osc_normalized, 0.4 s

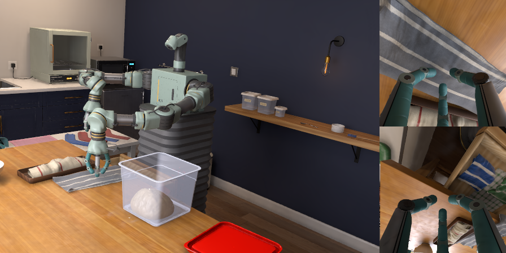R 464 -194 1008, 17 1 -99, 1 100 1, 27, tips 0 -22 147, 19 11 146, -18 10 146. L 650 176 932, 0 0 -100, 56 83 0, 32, tips 0 24 146, 21 -12 146, -21 -12 147. Base. Camera 1530 1517 1579, -71 -66 -25, -70 71 9

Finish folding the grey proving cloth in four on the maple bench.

[0.000, 0.000, 0.000, 0.000, 0.000, 0.000, 0.63, 0.000, 0.000, 0.000, 0.000, 0.000, 0.000, 0.000, 0.000, 0.000, 0.001, 0.003, -0.057, 0.000, 0.000, 0.000, 0.55, 0.000, 0.000, 0.000, 0.000, 0.000, 0.000, 0.000, 0.000, 0.000, 0.000, 0.000, 0.000]
